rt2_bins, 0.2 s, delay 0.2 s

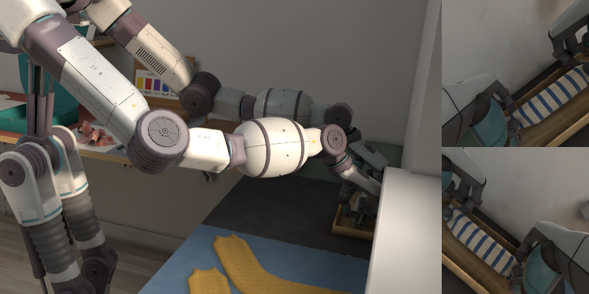R 850 -8 23, 0 1 -100, 100 -5 0, 0, tips 25 47 132, 28 66 135, 9 56 79. L 889 173 25, 0 1 -100, -95 30 0, 0, tips 24 -46 132, 30 -65 135, 9 -56 78. Base. Camera 648 -1210 622, -14 93 -33, 99 16 3

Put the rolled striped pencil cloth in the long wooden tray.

0 128 129 128 128 128 128 223 127 116 130 125 142 130 128 127 134 128 128 128 128 128 128 223 127 141 130 125 113 131 128 128 132 128 128 128
